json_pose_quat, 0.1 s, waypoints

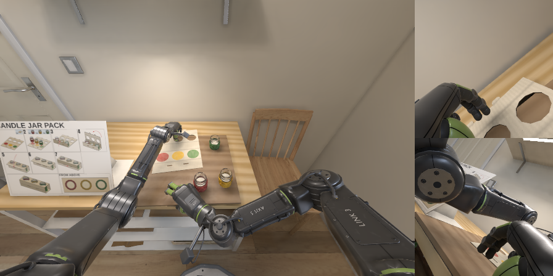R 351 146 36, 41 55 -73, 47 56 68, 53, tips 20 9 125, 24 77 125, 6 77 125, -10 41 66, -21 39 59. L 725 213 38, 39 0 -92, -92 2 -39, 46, tips 15 -16 124, 24 -77 125, 6 -78 125, -10 -40 66, -22 -39 60. Base. Head 3 40. Camera 103 5 542, 77 5 -64, 6 -100 0
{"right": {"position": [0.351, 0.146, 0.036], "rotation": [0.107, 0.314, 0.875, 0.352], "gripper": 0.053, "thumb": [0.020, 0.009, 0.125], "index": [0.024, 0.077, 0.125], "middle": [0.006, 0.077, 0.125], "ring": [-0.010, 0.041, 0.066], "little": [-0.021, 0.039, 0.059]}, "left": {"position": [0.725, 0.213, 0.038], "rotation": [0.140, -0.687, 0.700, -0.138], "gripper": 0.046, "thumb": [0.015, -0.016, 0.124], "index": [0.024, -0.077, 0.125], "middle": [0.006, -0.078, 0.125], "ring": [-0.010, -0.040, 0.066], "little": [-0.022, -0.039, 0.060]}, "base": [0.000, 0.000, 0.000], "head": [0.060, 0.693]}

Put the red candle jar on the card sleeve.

{"right": {"position": [0.346, 0.146, 0.039], "rotation": [0.127, 0.311, 0.870, 0.360], "gripper": 0.022, "thumb": [0.000, 0.041, 0.117], "little": [-0.021, 0.039, 0.060]}, "left": {"position": [0.726, 0.213, 0.035], "rotation": [0.140, -0.687, 0.700, -0.137], "gripper": 0.053, "thumb": [0.014, -0.009, 0.125], "ring": [-0.010, -0.040, 0.065], "little": [-0.021, -0.039, 0.060]}}
